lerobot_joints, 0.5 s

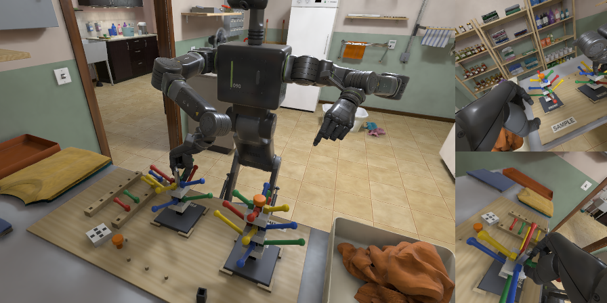R joints 92 0 -108 67 78 -106 164, 519 -50 167, 18 -1 -98, -8 -100 -1, 4, tips 15 33 124, 16 60 126, 7 44 67, -9 40 59, -21 38 54. L joints 114 107 -105 136 80 -47 37, 356 333 312, 24 -34 -91, -97 0 -26, 18, tips 15 -24 124, 16 -70 125, 6 -44 74, -10 -40 66, -22 -39 60. Torso joints 375. Base. Camera 1057 340 644, -80 -33 -50, -40 92 2
{"right_j1.pos": 91.6, "right_j2.pos": -0.2, "right_j3.pos": -108.4, "right_j4.pos": 66.8, "right_j5.pos": 78.3, "right_j6.pos": -105.5, "right_j7.pos": 163.5, "right_grip.pos": 4, "right_thumb_x.pos": 14.5, "right_thumb_y.pos": 32.7, "right_thumb_z.pos": 123.8, "right_index_x.pos": 15.8, "right_index_y.pos": 60.4, "right_index_z.pos": 125.6, "right_middle_x.pos": 6.5, "right_middle_y.pos": 43.7, "right_middle_z.pos": 67.0, "right_ring_x.pos": -9.4, "right_ring_y.pos": 40.3, "right_ring_z.pos": 58.9, "right_little_x.pos": -21.0, "right_little_y.pos": 38.0, "right_little_z.pos": 53.6, "left_j1.pos": 114.2, "left_j2.pos": 107.1, "left_j3.pos": -104.5, "left_j4.pos": 136.0, "left_j5.pos": 79.7, "left_j6.pos": -46.7, "left_j7.pos": 37.5, "left_grip.pos": 19, "left_thumb_x.pos": 15.1, "left_thumb_y.pos": -23.8, "left_thumb_z.pos": 124.0, "left_index_x.pos": 15.6, "left_index_y.pos": -69.9, "left_index_z.pos": 125.3, "left_middle_x.pos": 6.0, "left_middle_y.pos": -43.8, "left_middle_z.pos": 74.1, "left_ring_x.pos": -9.7, "left_ring_y.pos": -40.4, "left_ring_z.pos": 65.9, "left_little_x.pos": -21.6, "left_little_y.pos": -39.1, "left_little_z.pos": 59.9, "t1.pos": 375.4, "forward.pos": 0.0, "left.pos": 0.0, "turn_left.pos": 0.0}

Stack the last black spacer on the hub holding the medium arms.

{"right_j1.pos": 94.2, "right_j2.pos": 0.8, "right_j3.pos": -106.3, "right_j4.pos": 69.4, "right_j5.pos": 79.7, "right_j6.pos": -108.4, "right_j7.pos": 163.8, "right_grip.pos": 15, "right_thumb_x.pos": 14.5, "right_thumb_y.pos": 25.8, "right_thumb_z.pos": 123.8, "right_index_x.pos": 15.4, "right_index_y.pos": 67.0, "right_index_z.pos": 124.6, "right_middle_x.pos": 6.6, "right_middle_y.pos": 43.5, "right_middle_z.pos": 74.0, "right_ring_x.pos": -10.4, "right_ring_y.pos": 40.3, "right_ring_z.pos": 64.4, "right_little_x.pos": -20.7, "right_little_y.pos": 38.1, "right_little_z.pos": 58.3, "left_j1.pos": 114.2, "left_j2.pos": 107.2, "left_j3.pos": -104.5, "left_j4.pos": 136.0, "left_j5.pos": 79.7, "left_j6.pos": -46.7, "left_j7.pos": 37.5, "left_grip.pos": 18, "left_thumb_x.pos": 15.1, "left_thumb_y.pos": -23.9, "left_thumb_z.pos": 124.0, "left_index_x.pos": 15.5, "left_index_y.pos": -69.5, "left_index_z.pos": 125.2, "left_middle_x.pos": 5.9, "left_middle_y.pos": -43.9, "left_middle_z.pos": 74.3, "left_ring_x.pos": -9.7, "left_ring_y.pos": -40.5, "left_ring_z.pos": 65.9, "left_little_x.pos": -21.1, "left_little_y.pos": -39.1, "left_little_z.pos": 59.3, "t1.pos": 375.4, "forward.pos": -0.2, "left.pos": 0.0, "turn_left.pos": 0.0}
